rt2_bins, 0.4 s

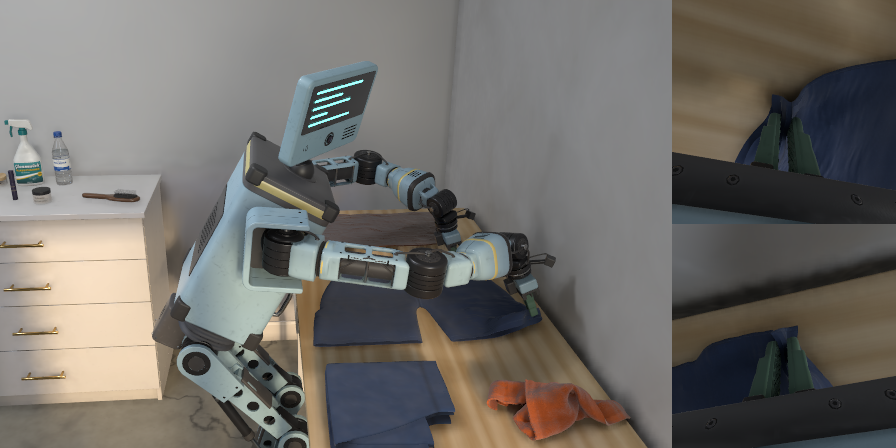R 741 -173 870, 39 -2 -92, 0 -100 2, 9. L 627 175 853, 29 0 -96, 0 -100 0, 10. Base. Camera 29 -1690 1772, 10 92 -38, 99 -11 1

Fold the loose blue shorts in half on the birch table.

0 112 128 174 128 128 128 243 118 128 156 128 128 128 242 128 128 128
